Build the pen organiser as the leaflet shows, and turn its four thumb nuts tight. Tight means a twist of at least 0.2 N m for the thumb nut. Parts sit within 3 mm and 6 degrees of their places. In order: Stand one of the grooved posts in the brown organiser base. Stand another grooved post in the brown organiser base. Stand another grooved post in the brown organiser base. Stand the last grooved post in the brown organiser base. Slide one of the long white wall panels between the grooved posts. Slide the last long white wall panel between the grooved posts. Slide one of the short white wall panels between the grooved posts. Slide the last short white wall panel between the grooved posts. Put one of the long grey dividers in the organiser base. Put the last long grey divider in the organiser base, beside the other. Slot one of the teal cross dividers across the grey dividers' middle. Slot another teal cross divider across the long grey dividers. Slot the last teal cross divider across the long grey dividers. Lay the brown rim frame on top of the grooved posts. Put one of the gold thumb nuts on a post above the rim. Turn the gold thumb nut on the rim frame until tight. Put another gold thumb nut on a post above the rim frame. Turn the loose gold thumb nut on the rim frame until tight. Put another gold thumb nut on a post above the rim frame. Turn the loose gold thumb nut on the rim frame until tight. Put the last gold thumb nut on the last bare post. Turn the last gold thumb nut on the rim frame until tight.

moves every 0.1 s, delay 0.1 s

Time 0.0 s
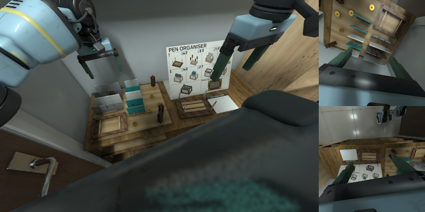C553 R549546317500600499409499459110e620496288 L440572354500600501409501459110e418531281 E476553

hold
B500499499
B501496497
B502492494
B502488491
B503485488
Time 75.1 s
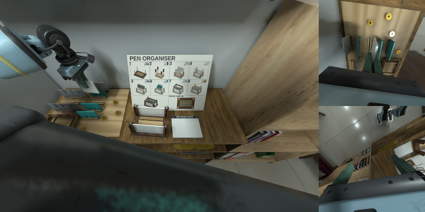C553 R589546266499600499403499526110e627496199 L410591354500600500484500401004e366542290 E515553

L524500487500518500500
L524499487500518500500
L524499488499518500500
L525499488499518500500
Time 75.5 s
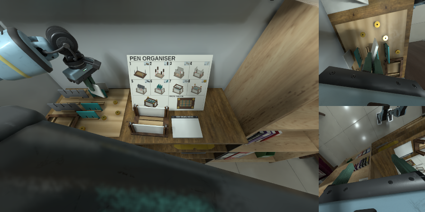C553 R589546266499600499403499526110e627496199 L420591348500600501457501410004e367543292 E515553

L525500487500519500500
L524499487500518499500e505497507
L524499487500518499500
L524499487500518500500
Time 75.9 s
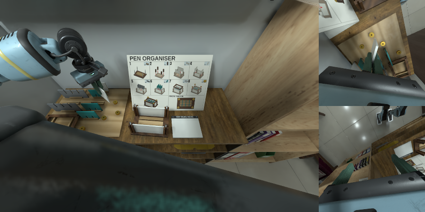C553 R589546266499600499403499526110e627496199 L431591342500600501434500425004e370542295 E515553

L524499487500518500500
L524500488499518499500
L524500488499518499500
L524499487500518500500
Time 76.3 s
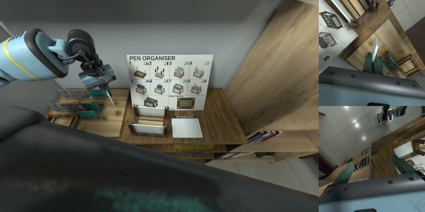C553 R589545266499600499403499526110e627496199 L442590337500600501416501446004e374543300 E515553

L524499487500518500500
L525499487500518500500
L524499488500518500500
L524499488500518499500
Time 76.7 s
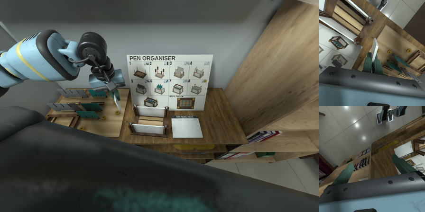C553 R589545266499600499403499526110e627496199 L453590331500600500404500472004e380543306 E515553

L524500488500518499500
L522501488500517500500e517498512
L518502490500515500500
L512505494500510500500
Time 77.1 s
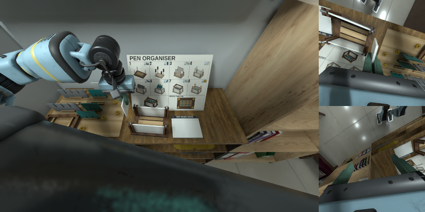C553 R589545266499600499403499526110e627496199 L463590326500600501400500499004e388544312 E515553

L506509496
L502506499
L501502500
hold
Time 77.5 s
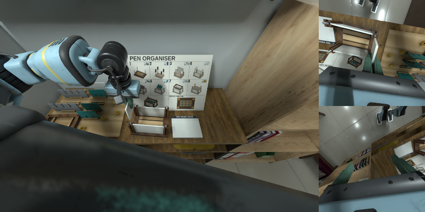C553 R589546266499600499403499526110e627496199 L467593324500600501400500508004e390545313 E515553

hold
L500500500
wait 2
L500505501
L499510501
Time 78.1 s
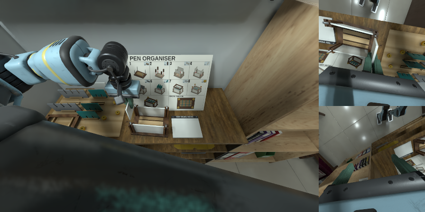C553 R589546266499600499403499526110e627496199 L467593324500600501400500508004e391545314 E515553

L499512501
L500512501
L500509501
L500506500
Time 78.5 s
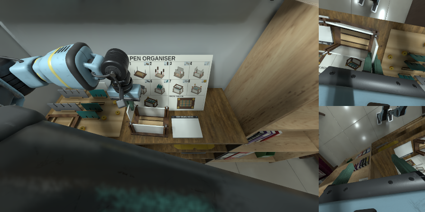C553 R589546266499600499403499526110e627496199 L467598324500600501400500508004e390547313 E515553

hold
L500501500
hold
hold
L500506500
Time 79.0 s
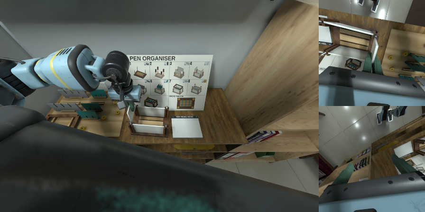C553 R589546266499600499403499526110e627496199 L467599325500600501400500508004e390548313 E515553

L500513500
L500522500
L500530500
L500533499500501500500
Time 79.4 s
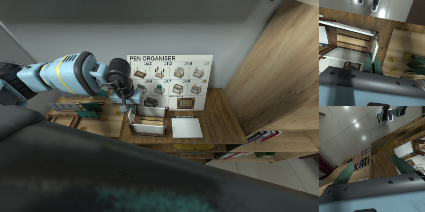C553 R589546266499600499403499526110e627496199 L467607325500600500400500508004e390551313 E515553

L500529499
L500521500
L500512500500500500514
L500505500
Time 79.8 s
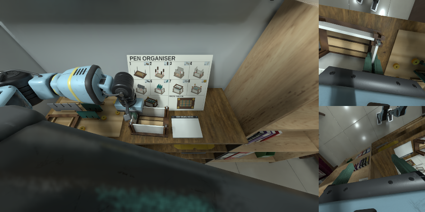C553 R589546266499600499403499526110e627496199 L467618325500600500400500508005e391556312 E515553

hold
hold
L499499500
L499493500
L500485500
